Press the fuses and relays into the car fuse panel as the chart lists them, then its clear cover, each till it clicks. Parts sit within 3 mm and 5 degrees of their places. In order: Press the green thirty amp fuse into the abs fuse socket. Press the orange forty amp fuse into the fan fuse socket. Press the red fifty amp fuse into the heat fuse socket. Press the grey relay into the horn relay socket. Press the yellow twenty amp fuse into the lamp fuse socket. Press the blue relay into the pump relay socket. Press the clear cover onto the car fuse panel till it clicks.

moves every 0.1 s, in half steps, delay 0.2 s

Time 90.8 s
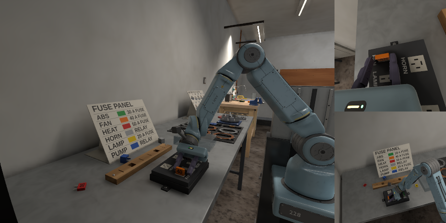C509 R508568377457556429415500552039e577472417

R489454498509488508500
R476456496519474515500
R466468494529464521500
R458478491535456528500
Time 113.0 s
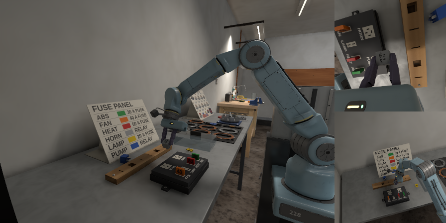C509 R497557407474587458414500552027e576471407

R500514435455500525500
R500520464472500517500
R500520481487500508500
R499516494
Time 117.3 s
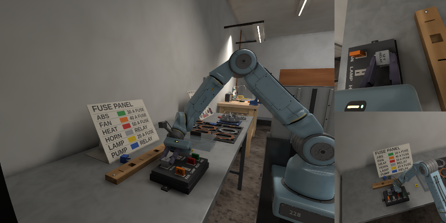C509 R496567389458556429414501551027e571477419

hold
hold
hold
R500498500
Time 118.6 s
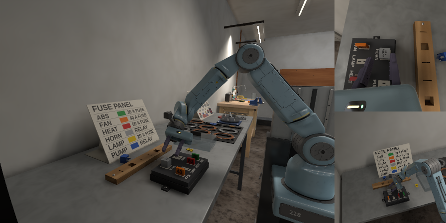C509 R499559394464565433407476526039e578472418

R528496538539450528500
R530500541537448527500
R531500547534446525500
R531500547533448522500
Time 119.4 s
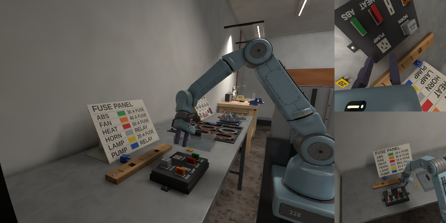C509 R512558412480585452436452441039e585467420

R537508553529440514500e521494516
R536510550528442512500
R533512548528440512500
R533512548527438510500
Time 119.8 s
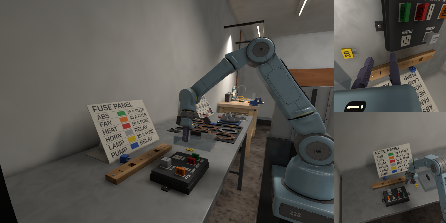C509 R520560424488593465475463410039e590466423

R533514548526438508500
R529516543526436505500
R527518539524434504500
R525520535523436501500
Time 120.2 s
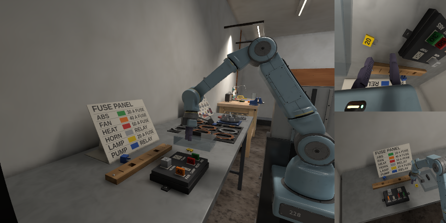C509 R527563434494598481522482404039e592465424

R524526533523438498500
R520530528518442498500
R515532522514454497500
R510532514511470498500
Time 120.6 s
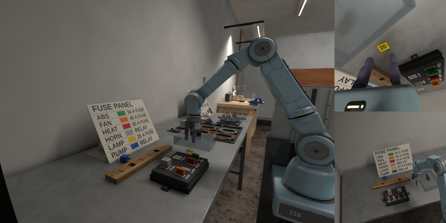C509 R533569442500600497569498428039e592465426

R506526506506486499500
R501516503
hold
hold
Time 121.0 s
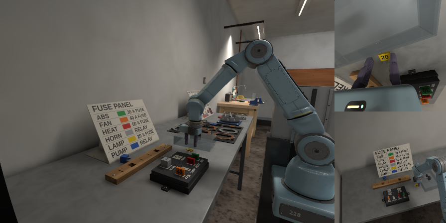C509 R534574444502600502579500438039e590467427

hold
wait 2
R498502496495500504500
R494506491490500508500
R492510490485502512500
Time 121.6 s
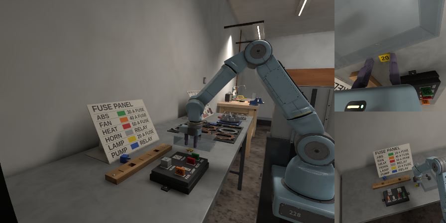C509 R534574444502600502579500438039e590467427

R491514489481502514500
R494518491486500510500
R498518496494500506500e501510524
R499514497
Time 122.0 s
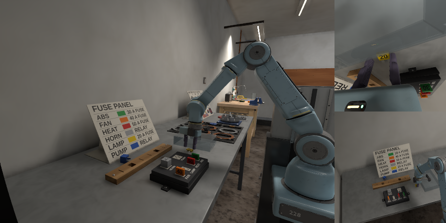C509 R532576442493599492578500438039e592468432

hold
hold
hold
hold
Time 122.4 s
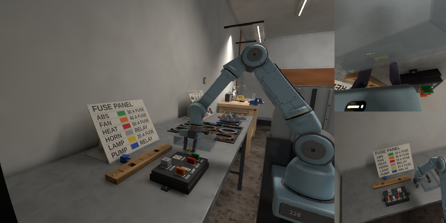C509 R532579442491599489578500438039e591469435

R500500500500500500486
hold
hold
hold
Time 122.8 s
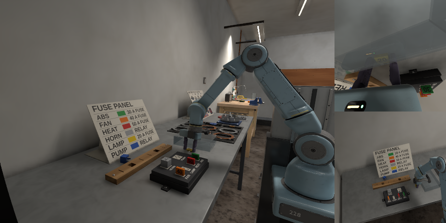C509 R532579442491599489578500438035e591469435

R497494498500504500500
R494480494500510500500
R485472483500522500495
R470476466500538500500
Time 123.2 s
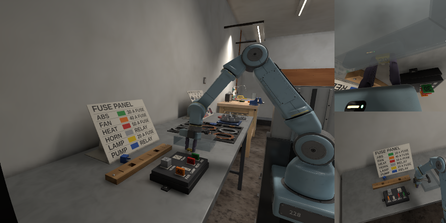C509 R532578441491599489577500436028e591469435

R459490454500548500500
R454504450500552500500
R463516459500546500500
R477524473500530500500
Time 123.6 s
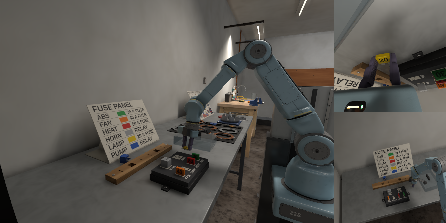C509 R524575432488599493550500414028e587467424

R492520490500514500500
R497514498500506500500
hold
R500502500
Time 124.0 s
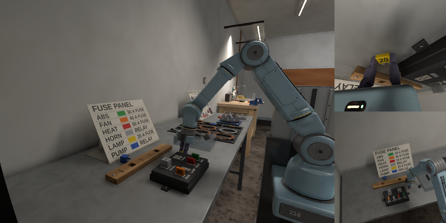C509 R520579429487599495537500407028e583469421

hold
hold
R502500501500500500510
R500500500500500500507
R500500500
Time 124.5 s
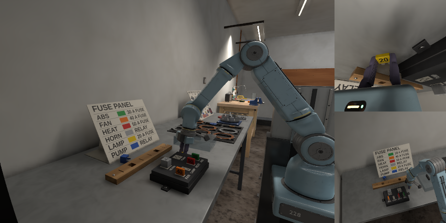C509 R520579429487599495537500407028e582469421

hold
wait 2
R501498498499500502500
R501496498494500513500
R503494499489500524500
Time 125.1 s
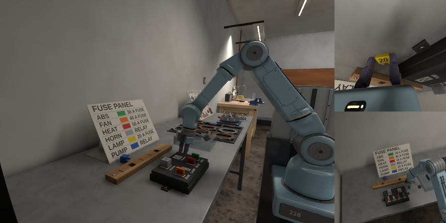C509 R520579429486599495537500407035e583469421

R504496501486500532500
R503498499486500532500
R502498501486500532500
R502500501488500533500
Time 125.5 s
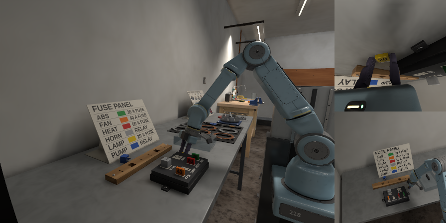C509 R521578428466593486537500407035e591468432

R503500502489500531500
R502500501488500526500
R502500501490500522500
R500500500493502514500
